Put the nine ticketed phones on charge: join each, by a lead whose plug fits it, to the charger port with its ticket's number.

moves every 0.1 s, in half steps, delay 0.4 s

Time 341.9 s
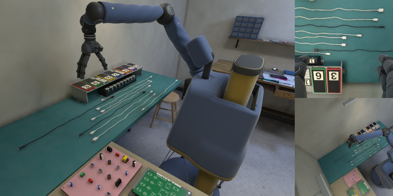C530 R424589479500600500442500419152t500408677i515590678m485590678e527511525

R502498499
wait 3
Re494498509
hold
Re492494513
Re490492514
Re491490515
R503502498e490492514
Re489492517
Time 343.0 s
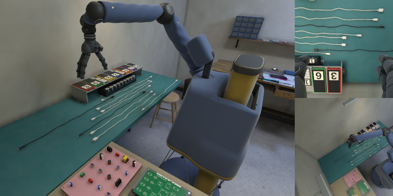C530 R424589479500600500442500419152t500408677i515590678m485590678e526510526

Re488490518
Re488488518
Re486488519
Re486486519
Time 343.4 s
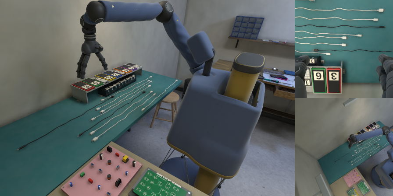C530 R424589479500600500442500419152t500408677i515590678m485590678e525508529

Re486484519
Re484484520
Re484484520
Re484484520
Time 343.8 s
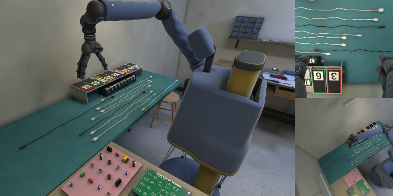C530 R424589479500600500442500419152t500408677i515590678m485590678e522504533

Re483484521
Re482482519
Re483482518
Re483484518
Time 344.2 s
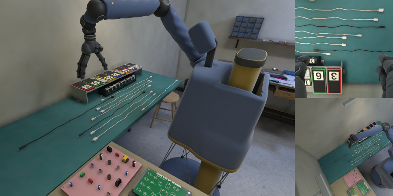C530 R424589479500600500442500419152t500408677i515590678m485590678e520500536

Re483484518
R502498499e485482517
Re484484515
Re484484515
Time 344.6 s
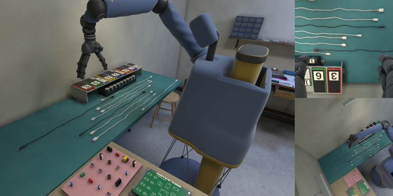C530 R424589479500600500442500418152t500408677i515590678m485590678e516495541

Re483484514
Re483484514
Re484482513
Re484482513
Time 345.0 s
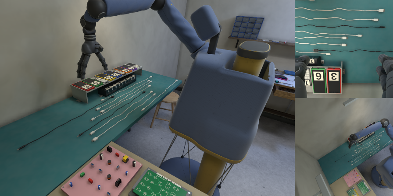C530 R424589479500600500442500419152t500408677i515590678m485590678e513490545

Re483484511
Re483484511
Re483484511
Re483484511
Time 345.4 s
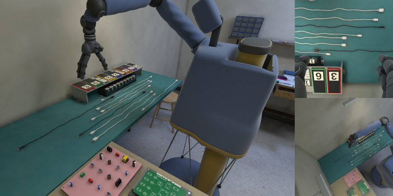C530 R424589479500600500442500419152t500408677i515590678m485590678e511487547

Re485484510
Re485486510
Re484486508
Re484484508
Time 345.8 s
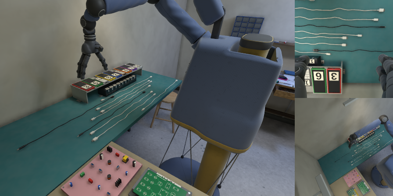C530 R424589479500600500442500419152t500408677i515590678m485590678e508482549

Re484484508
Re486484507
Re486486507
Re486486507
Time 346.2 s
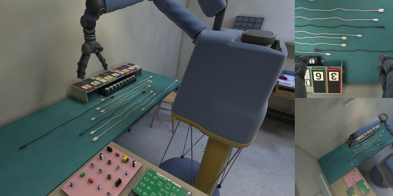C530 R424589479500600500442500419152t500408677i515590678m485590678e504477551

R502496496e486484507
Re484484505
Re484484505
R502498499e486484504
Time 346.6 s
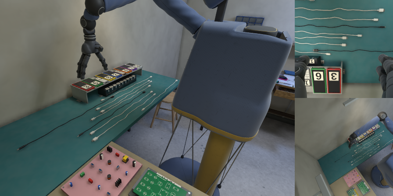C530 R424589479500600500442500419152t500408677i515590678m485590678e501473552

Re488486503
Re489490505
Re491492504
Re491492504
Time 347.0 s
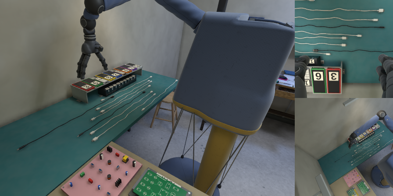C530 R424589479500600500442500419152t500408677i515590678m485590678e498469553

Re491492504
Re492492503
Re494494502
Re494494502
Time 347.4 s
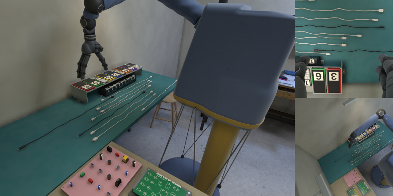C530 R424589479500600500442500419152t500408677i515590678m485590678e497466553

Re494496502
R502496499e495498503
Re495498503
R502496499
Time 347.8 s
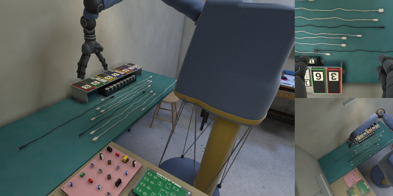C530 R424589479500600500442500419152t500408677i515590678m485590678e495464553

Re496500501
hold
hold
hold
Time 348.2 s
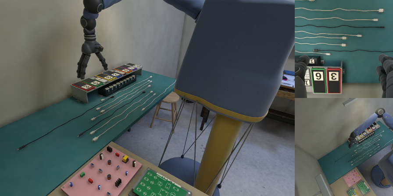C530 R424589479500600500442500419152t500408677i515590678m485590678e494462554

hold
hold
Re497502502
R502498499e494498502
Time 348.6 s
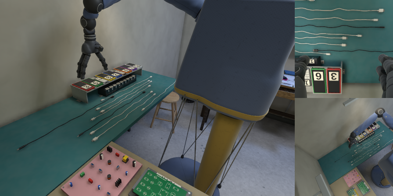C530 R424589479500600500442500419152t500408677i515590678m485590678e494462554

Re493496500
Re493496500
Re491494501
Re488492500
Re488490500
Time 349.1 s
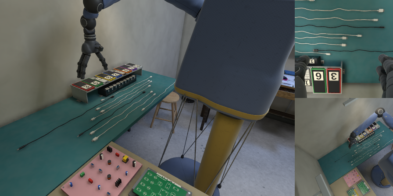C530 R424589479500600500442500419152t500408677i515590678m485590678e493462554

R503500498e488490500
Re488490500
Re488490500
Re488490500
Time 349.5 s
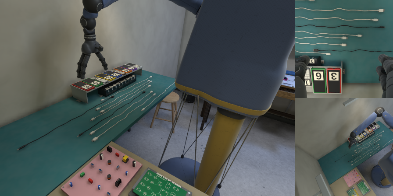C530 R424589479500600500442500419152t500408677i515590678m485590678e491458554

R501496497e490490499
Re493492500
Re494494502
hold
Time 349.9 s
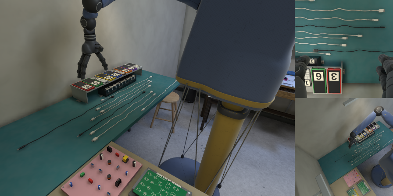C530 R424589479500600500442500419152t500408677i515590678m485590678e489456554

R502496499e497498502
R503496498
hold
hold
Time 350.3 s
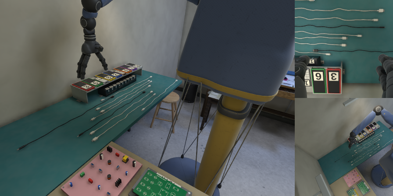C530 R424589479500600500442500419152t500408677i515590678m485590678e487453553

hold
hold
hold
B498505501
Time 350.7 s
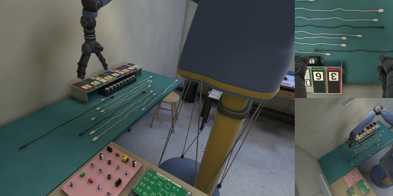C530 R424589479500600500442500419152t500408677i515590678m485590678e487453553

B495515504
B492527507
B488538509
B485547512
B483554514
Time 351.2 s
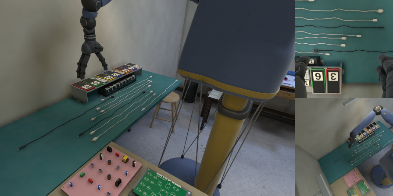C530 R424589476500600500442500418152t500408677i515590678m485590678e486453550

B482557514
B482557514
B483554514
B484548513
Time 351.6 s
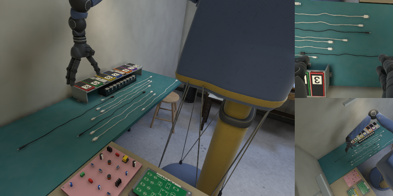C530 R417589452500600500445500416152t500408677i515590678m485590678e479453532

B487541510
B491530508
B494519505
hold
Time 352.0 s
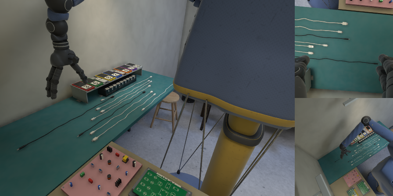C530 R410589420500600500449500414152t500408677i515590678m485590678e468453503

hold
hold
hold
hold
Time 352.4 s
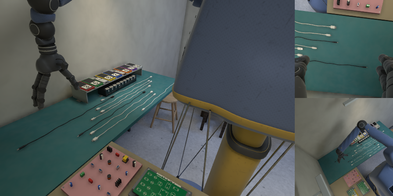C530 R407589405500600501450501413152t500408677i515590678m485590678e463453486

hold
hold
hold
hold
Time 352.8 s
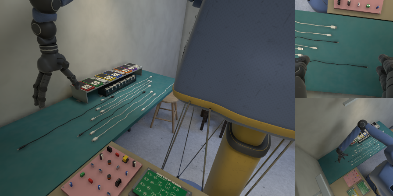C530 R407589406500600500450500413152t500408677i515590678m485590678e463453486

E496504
E476521
E447545
E423566
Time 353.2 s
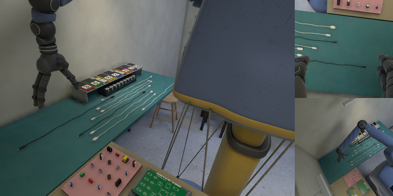C530 R407589406500600500450500413152t500408677i515590678m485590678e463453486

E419570
E438554
hold
hold
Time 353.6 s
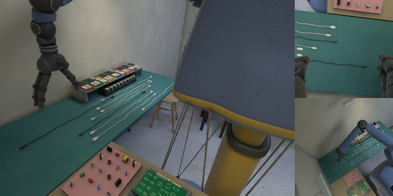C530 R407589406500600500450500413152t500408677i515590678m485590678e463453486

hold
hold
hold
hold
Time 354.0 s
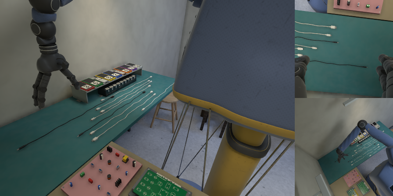C530 R407589406500600500450500413152t500408677i515590678m485590678e463453486

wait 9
R503498500t500501500i500499500m500499500
R506502508500502500500t500509500i500491500m500491500
R512504520500504497500t500512500i500488500m500488500
R516508534498506496500t500511500i500489500m500489500
R520514545497508495500t500509499i500490499m500490499
R529520563498512493500t500507500i500489500m500489500e511518561
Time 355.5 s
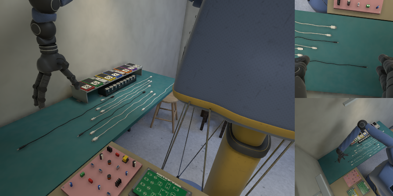C530 R408589406500600500450500414152t500411677i515588679m485588679e463453487

R539526579498514490500t500506500i500489500m500489500e517520574
R548530592496518489500t500506500i500488500m500488500e524526590
R556532601496520489500t500507500i500489500m500489500e531530598
R560532607497522487500t500507500i500489500m500489500e538530604
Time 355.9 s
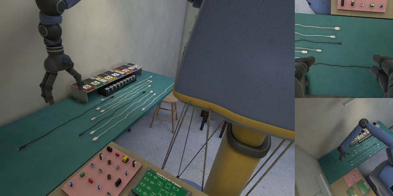C530 R411592415503600498445501416128t500423677i515574678m485574678e464455494

R561532608497522487500t500508500i500488500m500488500e544530604
R560530609498524490500t500508500i500488500m500488500e551526602
R561526608499524492500t500509500i500488496m500488496e556526598
R563524606499524492500t500509500i500488490m500488490e562524595
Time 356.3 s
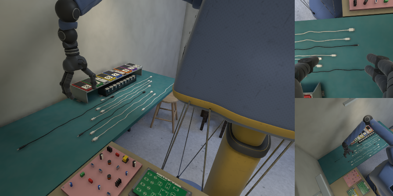C530 R422599436510599495434503425107t500431677i515560678m485560678e470459514

R560522607501526493500t500509500i500488484m500488484e567520592
R560520609502526494500t500509500i500489486m500489486e572516588
R563520609502528494500t500511494i500490491m500490491e579518589
R561518608502528494500t500512489i500490497m500490497e583518584
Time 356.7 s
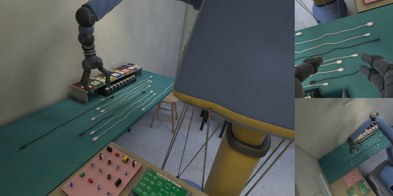C530 R438607464517598490420507440078t500442677i515543674m485543674e485466543

R563520609504528495500t500512484i500494499m500494499e587518580
R564522608505530497500t500512487i500494500m500494500e589514574
R564522605507530498500t500510492i500495500m500495500e590512567
R564524605508530499500t500507497i500495500m500495500e591516560
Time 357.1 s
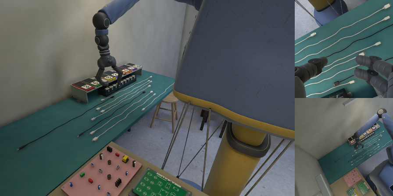C530 R450611486518598487411510456055t500454674i515531661m485531661e499468558

R565526603508532499500t500506499e593518557
R565528600508532499500t500505500e589518550
R566532599510530498500t500503500e585520545
R566538596513530497500t500504499i500498499m500498499e580524538
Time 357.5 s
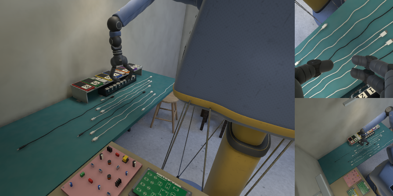C530 R464617510516598486403513478033t500468659i515524660m485524660e519471575

R567542595514532499500t500503500i500499500m500499500e584536536
R567544589514532499500t500503499i500498499m500498499e599564540
R569548589514530499500t500505498i500496498m500496498e603584536
R571552587517530498500t500501500i500501500m500501500
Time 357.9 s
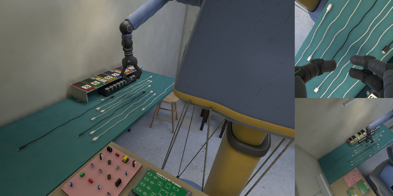C530 R480626536514598489401514506025t500474659i515521660m485521660e544476589

R567552582518528497500t500500501
R560546568515524497500
R554540557514520499500
R545532545514516499500
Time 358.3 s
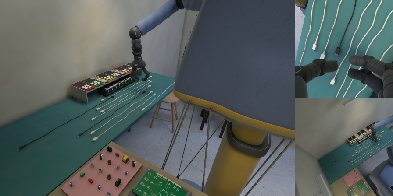C530 R496637557513599496406514532018t500478657i515519659m485519659e566490596

R538524536511512499500e551562504
R526516524507508498500
R522510518506506499500
R508502506
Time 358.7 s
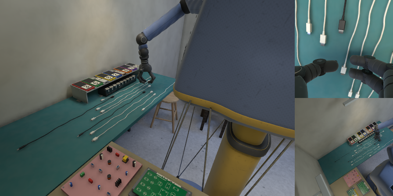C530 R507646570515599503412512546021t500477658i515521660m485521660e574495598

hold
R500496497501500498500
hold
hold
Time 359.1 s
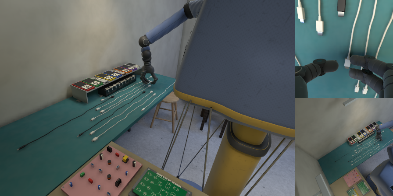C530 R512650576516599507415510552022t500477658i515521660m485521660e582502598

hold
hold
R501496496
R501494493
hold
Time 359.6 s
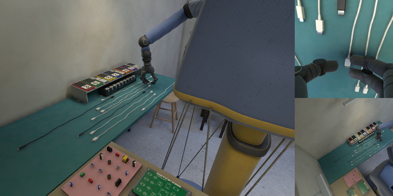C530 R512650576516598507415510552022t500477658i515521660m485521660e582502598

hold
hold
R499502502
R498506506
R495512509
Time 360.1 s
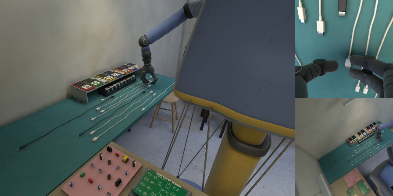C530 R512649575516598507415510552022t500477658i515521660m485521660e581502598

R494514508
R495516506
R496516505
R499514502
R501510498
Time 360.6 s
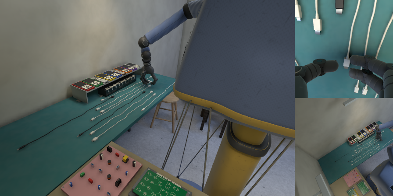C530 R511651577516598507415510552022t500477658i515521660m485521660e581503598

R501506498
R500502497
hold
hold
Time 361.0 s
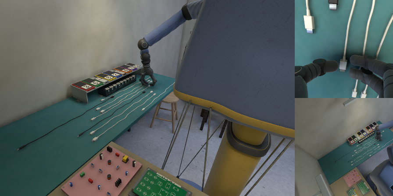C530 R510655579516598507415510552022t500477658i515521660m485521660e579506598

hold
hold
R501498498
R501500498
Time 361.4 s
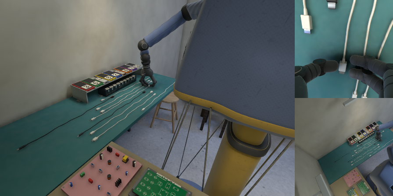C530 R510657579516598507415510552022t500477658i515521660m485521660e578506598

R501502498500502500500
R500496497500500500500
hold
Ri500501501
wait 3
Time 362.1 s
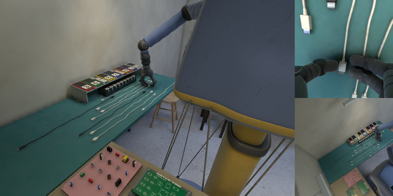C530 R510657579516598507415510552022t500477658i515521660m485521660e579507598

R501494496500502500500
R499494494
hold
R499498494
R501500496
R500502497
hold
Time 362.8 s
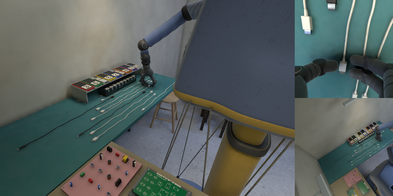C530 R510657578516598507416510553022t500477659i515522660m485521660e579506598

hold
Rt500504500i500497500m500496500
Rt500505500i500496500
Rt500505500m500495500
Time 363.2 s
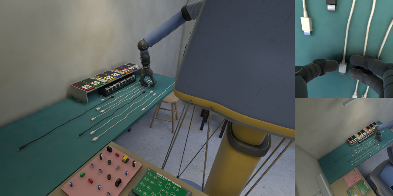C530 R510657578516598507416510553022t500477659i515521660m485521660e578507598

Rt500504500i500496500m500495500
R503498497t500498500i500496501m500495500
Ri500496501m500495500
Ri500495500m500495500
Ri500495500m500495500
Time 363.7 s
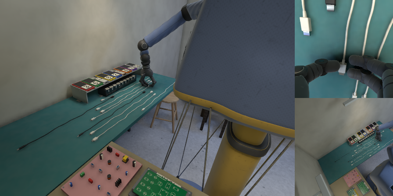C530 R510657578516598507416510553014t500481659i515519659m485518660e578507598

Ri500495500m500495500
Ri500495500m500501500
Ri500495500m500501500
Ri500495500
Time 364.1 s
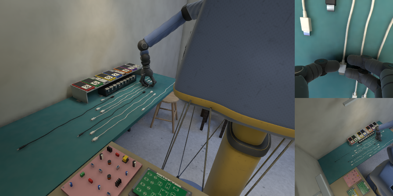C530 R510657578516598507416510553011t500480659i515515660m485512660e578507598

Ri500495500
Ri500495500
Ri500494500
Rt500505498i500497498m500497498
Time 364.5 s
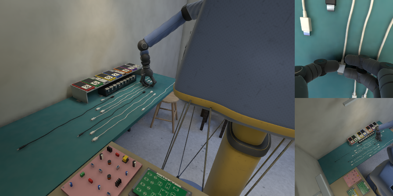C530 R510657578516598507416510553009t500479659i515510660m485511660e578507598

Rt500506499
Rm500496499
Rt500506499i500497498
Rt500506498m500495498
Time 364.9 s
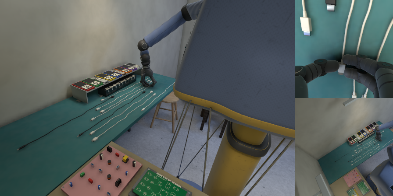C530 R510657578516598507416510553007t500479659i515506661m485511660e578507598

Ri500496497m500494497
hold
Rt500507497i500495497m500493497
hold
Rt500508496i500494496m500492496
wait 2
Rt500510496i500493496m500491496
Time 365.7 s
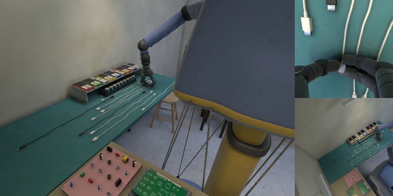C530 R510657578516598507416510553006t500481659i515507661m485512661e578507598

hold
Rt500511495i500492495m500490495
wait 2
R500490497t500512493i500491494m500489494
R497480495500498500500
R490470487500490500500i500490494
R481462476500482500500t500510495i500492495m500490495
R468460463502472501500
R460466454502462501500e460486495
R457474449500454500500e447484492
R454478446500450500500t500511495i500491495m500489495
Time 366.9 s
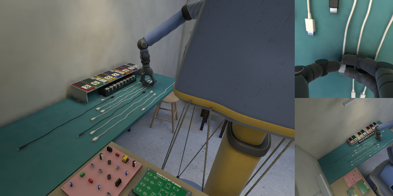C530 R509654577516598507414510550006t500481659i515507661m485512661e579505598

R456484443500448500500t500512494i500490494m500488494
R458486444500446500500t500513492i500489493m500487493
R457488446499446502500t500514492i500488493e453496487
R457490446499446502500e455494489
